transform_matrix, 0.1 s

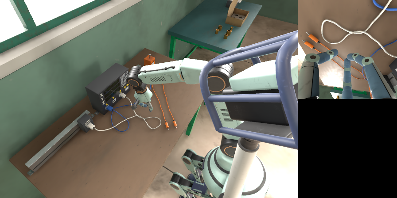R 447 21 88, -9 -21 -97, 90 -44 1, 19, tips 0 -35 146, 7 4 146, -8 4 147. Base. Camera 92 557 885, 35 -55 -76, -84 -55 1
matrix: 0.428 0.899 -0.094 0.447 0.874 -0.439 -0.209 0.021 -0.229 0.007 -0.973 0.088; gripper: 0.019; thumb: 0.000 -0.035 0.146; index: 0.007 0.004 0.146; middle: -0.008 0.004 0.147
base: 0.000 0.000 0.000

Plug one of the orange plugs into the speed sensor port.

matrix: 0.536 0.836 -0.120 0.437 0.813 -0.549 -0.195 0.020 -0.229 0.007 -0.974 0.089; gripper: 0.018; middle: -0.007 0.004 0.146
